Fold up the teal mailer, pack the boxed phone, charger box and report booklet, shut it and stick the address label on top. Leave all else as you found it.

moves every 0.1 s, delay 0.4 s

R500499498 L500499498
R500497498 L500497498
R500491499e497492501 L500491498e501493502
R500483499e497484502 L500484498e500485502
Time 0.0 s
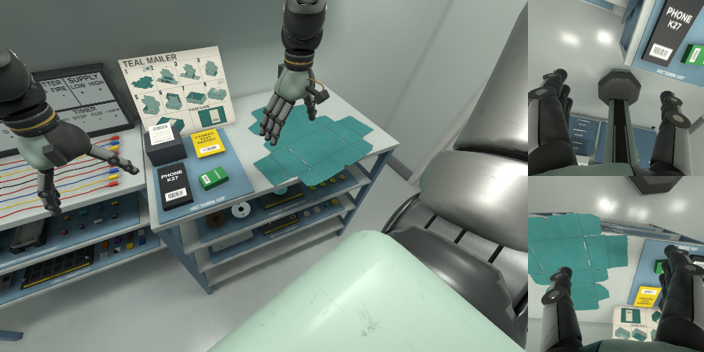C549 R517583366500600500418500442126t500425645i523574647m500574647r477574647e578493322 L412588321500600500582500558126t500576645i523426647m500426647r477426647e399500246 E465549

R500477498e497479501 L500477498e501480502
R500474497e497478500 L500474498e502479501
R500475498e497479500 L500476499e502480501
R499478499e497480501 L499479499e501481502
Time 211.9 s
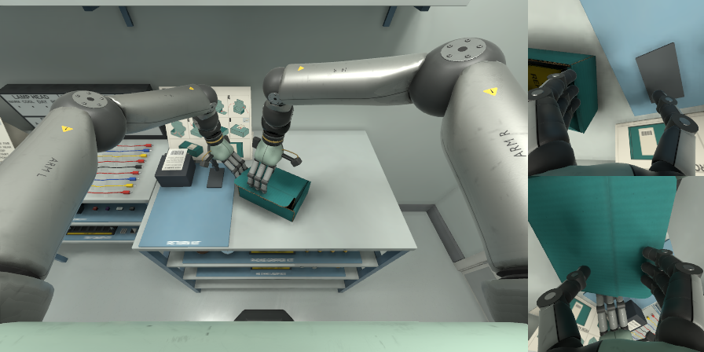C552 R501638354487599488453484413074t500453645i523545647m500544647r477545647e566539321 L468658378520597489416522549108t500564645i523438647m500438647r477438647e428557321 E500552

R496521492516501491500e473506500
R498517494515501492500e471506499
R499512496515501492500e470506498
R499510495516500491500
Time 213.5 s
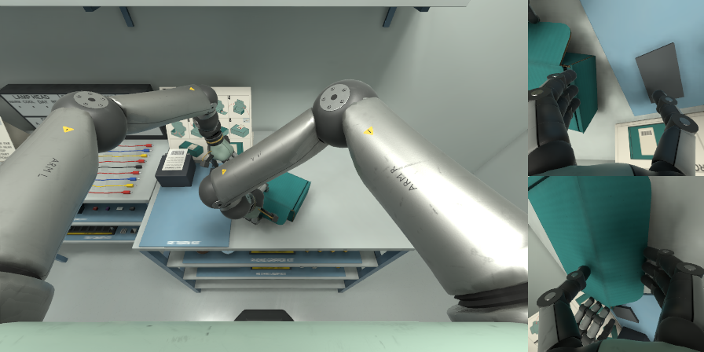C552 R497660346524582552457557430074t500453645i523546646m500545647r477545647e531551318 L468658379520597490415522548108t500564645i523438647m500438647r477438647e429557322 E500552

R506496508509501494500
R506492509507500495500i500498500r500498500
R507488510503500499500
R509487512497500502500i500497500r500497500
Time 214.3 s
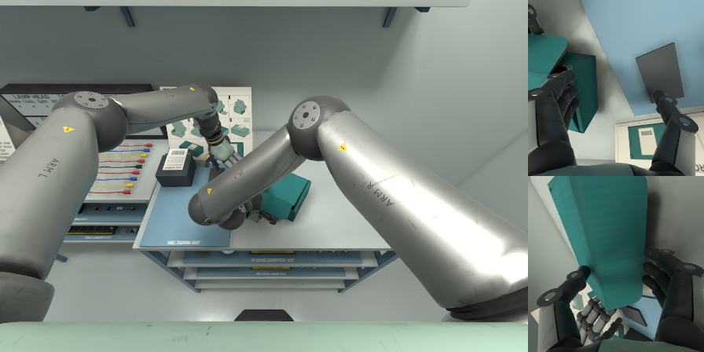C552 R499657349531571563461570440076t500453645i523547647m500547646r477547646e523554315 L469658379520597490415522548108t500564645i523438647m500438647r477438647e429557322 E500552

R508489512485499508500e539484507 Li500509502
R508490512484499509500t500505500i500496500m500496500r500496500
R507490512484499509500t500504500i500495500m500495500r500496500
R508492513484499509500t500504500r500495500
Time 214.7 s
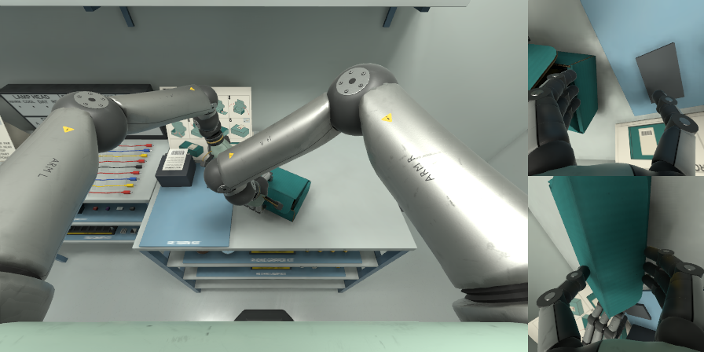C552 R500652353524583551456555429075t500453645i523547647m500546646r477546647e536546319 L468658379520597490415522548108t500564645i523438647m500438647r477438646e429557322 E500552

R508494514485499509500i500494500m500495500
R508497515485499509500i500495500 Li500508502
R508500515487499508500t500500499i500496500m500496500r500497500
R507500510492500505500t500498500i500497500m500497500 Lr500507502
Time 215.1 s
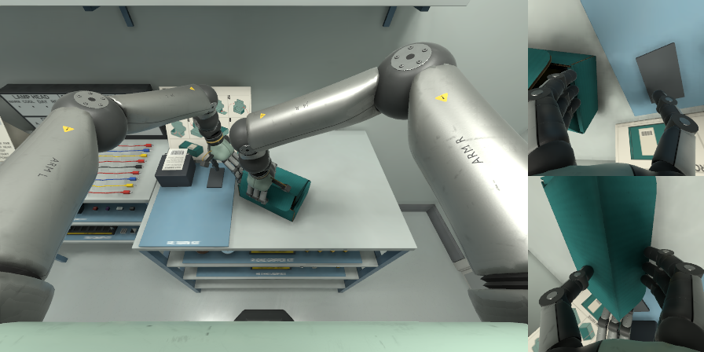C552 R502648357512595530452531418069t500458645i523546647m500545646r477545646e552540322 L468658379520597489415522549108t500564645i523438647m500438647r477438646e429557322 E500552

R504501505r500498500
Rt500497500i500498500m500498500
hold
hold
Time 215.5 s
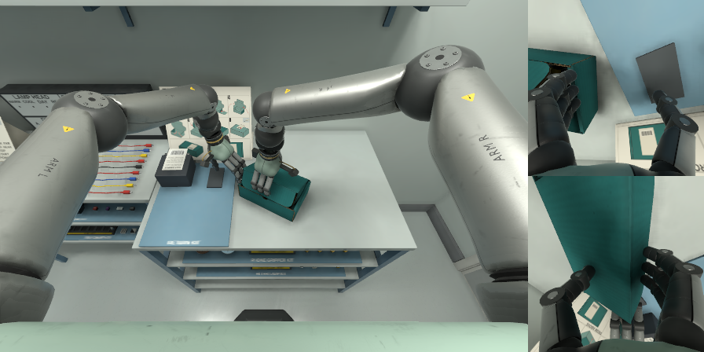C552 R505646361500599510450509414066t500460645i523545647m500544646r477544647e562541322 L468658379520597489415522548108t500564645i523438647m500438646r477438646e429557322 E500552

R502503503500499500500
R503506504501499500500i500499500r500498500
R503507503503499499500 Li500508502
R501507501504500498500i500498500
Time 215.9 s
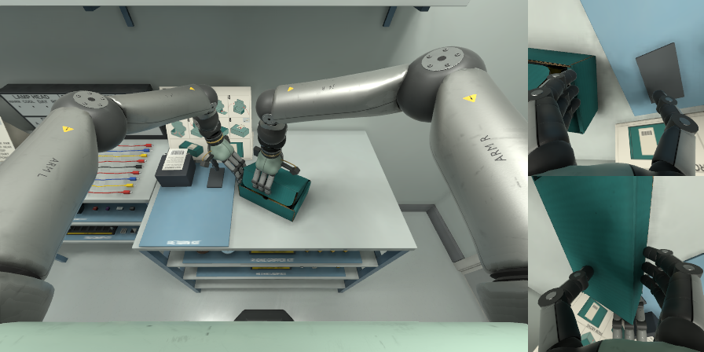C552 R505646362499600509450507414069t500458644i523545647m500544646r477544646e563541322 L468658379520597490415522548108t500564645i523438647m500438646r477438647e429557322 E500552

R500507499505501497500t500499501
R500506498505500497500
R500506497505500497500
R499505496504500498500i500498500m500498500r500498500 Li500507502m500505502
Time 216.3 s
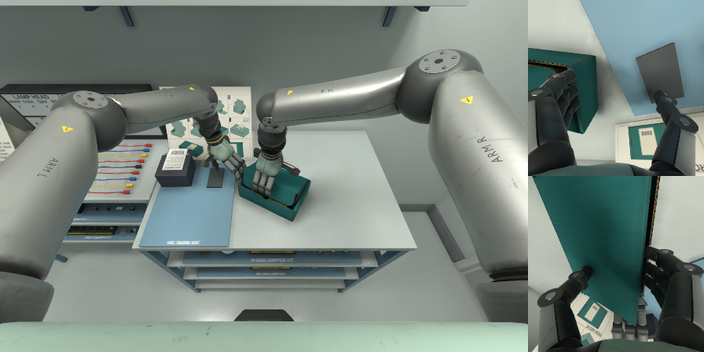C552 R505648362500599512451510413070t500457644i523546647m500545646r477545646e563542322 L468658379520597490415522548108t500564645i523438647m500438647r477438647e428557322 E500552

R497503493498500501500i500499500m500499500r500499500
R495500489492500504500t500501499i500501500m500501500r500501500
R493499485491500505500t500501499
R491499483492499505500t500501499i500502500m500502500r500502500
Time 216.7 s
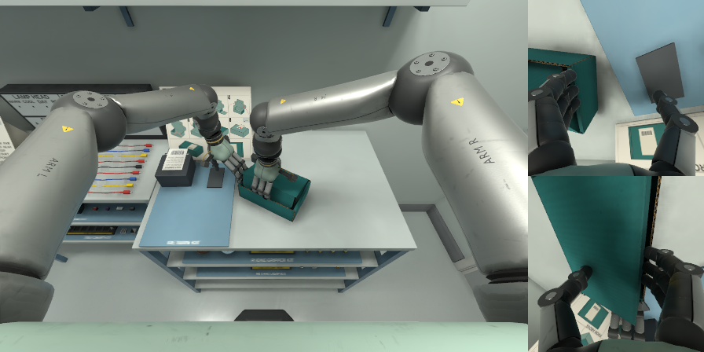C552 R505651361505598519452519415071t500456645i523546647m500545646r477545646e560543322 L468658379520597490415522548108t500564645i523438647m500438646r477438647e428557322 E500552

R491501483493499504500t500501500i500502500m500502500r500502500e501502500
R492503484494500503500t500498500i500504500m500504500r500504500 Li500508502
R493506485496500502500i500503500m500503500r500503500
R494507487i500501500m500501500r500502500
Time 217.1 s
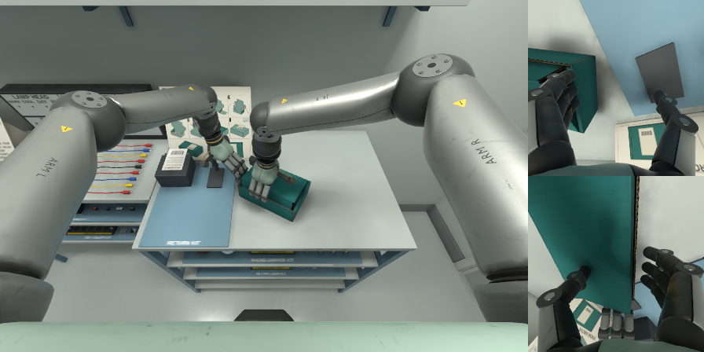C552 R502651356500599510451509413074t500454645i523546647m500545646r477545646e561544322 L468658378520597490416522549109t500564645i523437647m500437647r477437647e428557321 E500552

R495508491499500501500i500499500 Li500509502m500507501
R497507495
R499506497 Lr500509502
R500504498
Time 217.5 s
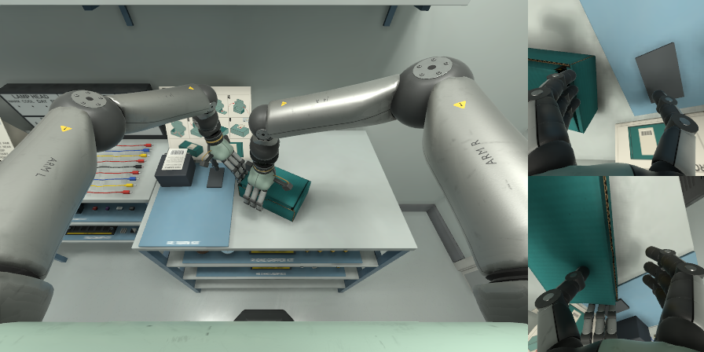C552 R498652349496600503451501413079t500451644i523549647m500548646r477548647e562545322 L468658379520597490416522549109t500564645i523437647m500437647r477437647e428557321 E500552

R500503499 Lr500508502
Rt500501501
hold
Rt500502501
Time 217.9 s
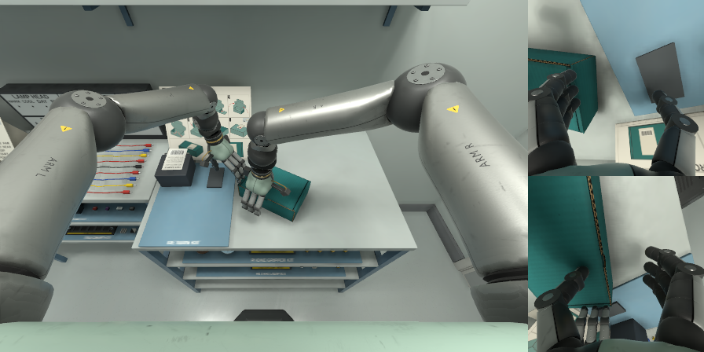C552 R497655347495600503451500413079t500451644i523548647m500548646r477548647e561547322 L468658379520597490416522549108t500564645i523438647m500438647r477438647e428557321 E500552

R501499500 L500511497
R501490500 L500502497
R502480501500499500500i500498500m500498500r500498500 L499491497
R508475505502495500500t500503500i500495500m500495500r500495500 L496480496i500506501
R517474511504489499500 L492471494502502503500i500500499m500498500r500501500
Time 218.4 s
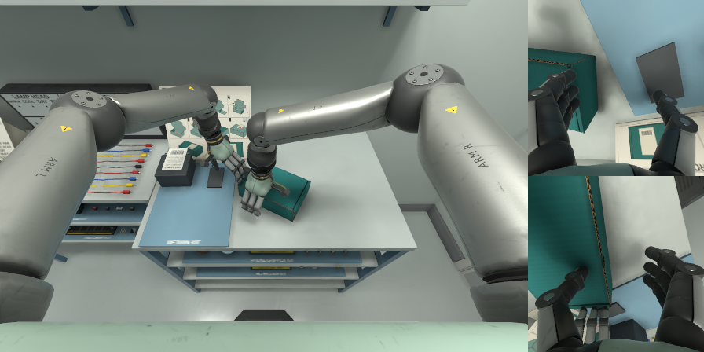C552 R497655347496600503451501413079t500451645i523548647m500548646r477548647e561547323 L468658379520597490415522549108t500564645i523438647m500438647r477438647e428557321 E500552

R529475518506482498500t500508499m500496500r500496500 L485467490501504502500i500494499m500495500r500495499
R538477526508477498500t500499500i500499500m500499500r500499500e526475493 L477467487500506501500m500495499r500493498
R540479529509475498500t500501500i500499500m500499500r500499500e529475491 L473468487500507501500i500494499
R537481527509476498500 L473471487500507500500
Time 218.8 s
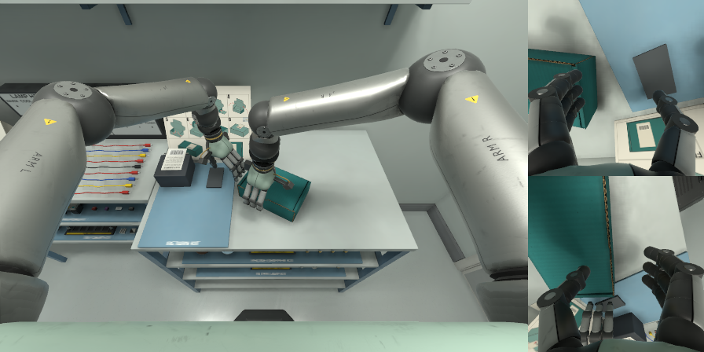C552 R499646347496600505456502410075t500453645i523546647m500546646r477546647e563542320 L467652377516598491415518549102t500564645i523445648m500444648r477445648e425553319 E500552

R529485520507482498500 L479478489500505500500
R518491512505489499500 L487486492499503500500
R509495506 L494493496
R503498501501499500500 L499498498
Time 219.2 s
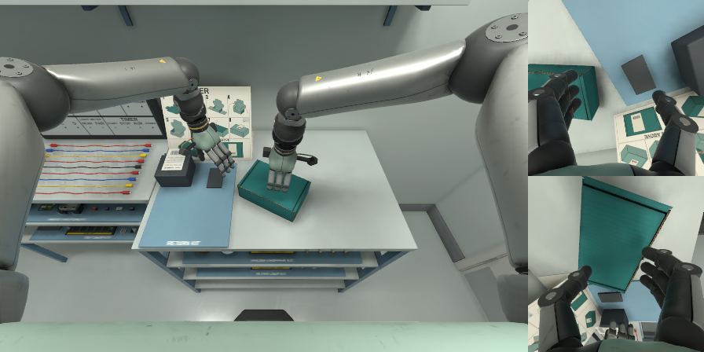C552 R514637360495599516490515402070t500455645i523544647m500543646r477544647e574532318 L456638372513599491419516557107t500564645i523439647m500439647r477439647e414543317 E500552

R500500499
R500500499500500500500
hold
R500499498 L500499498
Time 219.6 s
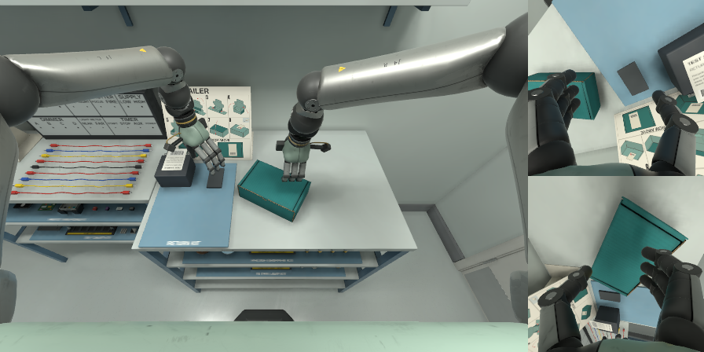C552 R521633365494598521504521402070t500455645i523543647m500543646r477543647e582528315 L451633370513599490422517560107t500563645i523438647m500438647r477438646e408539314 E500552

hold
R500499498 L501499499
R500499498 L502500499
R500499498
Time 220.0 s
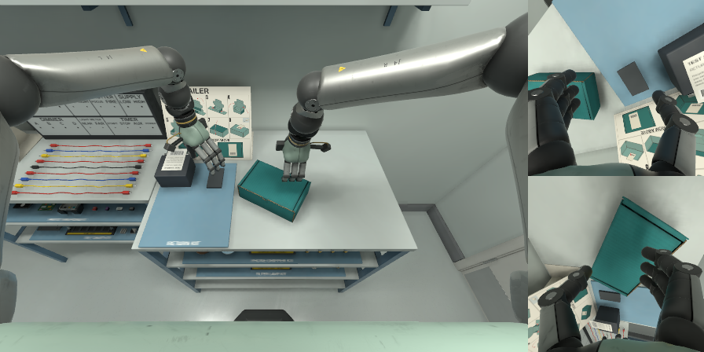C552 R521634365494598521504521402070t500456645i523543647m500543646r477543647e582528315 L451633370513599490422517560107t500563645i523438647m500438647r477438646e408539314 E500552

hold
hold
hold
Lt500502500i500493499m500498500r500493499
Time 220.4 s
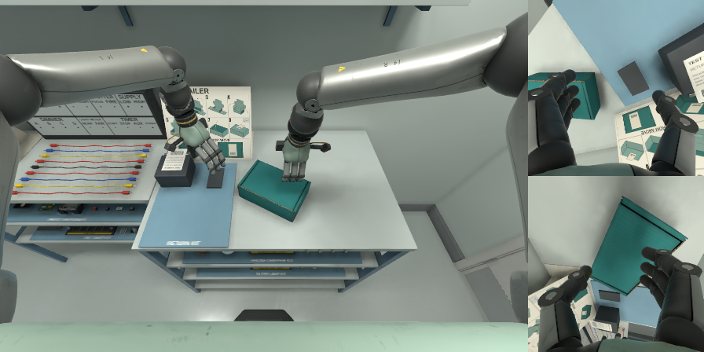C552 R521633364494598521504521402070t500456645i523543647m500543646r477543647e582528315 L452633370513599490422517560107t500563645i523438647m500438647r477438646e409539314 E500552

Lt500506500i500480495m500494500r500484497
Lt500510500i500472491m500490500r500469489
Lt500510500i500468485m500490500r500470487
Li500476486m500493500r500478488
Lr500489493
Lr500494495
Lt500501500r500495496
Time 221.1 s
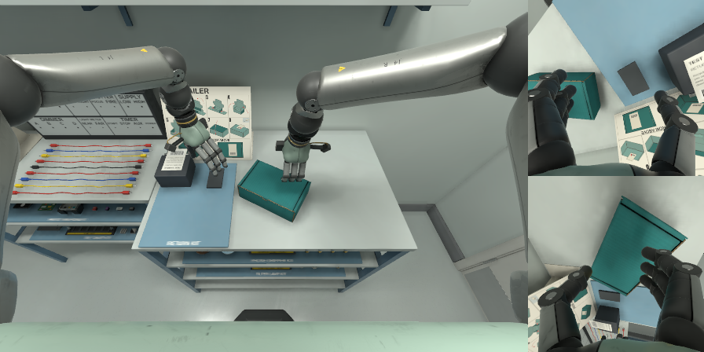C552 R521633364494598521504521402070t500456645i523543647m500543646r477543647e582527315 L452633370513599490422517560118t500568645i523421643m500433647r477423644e409539314 E500552

hold
B499504494
B498511484
L500499498 B497518472
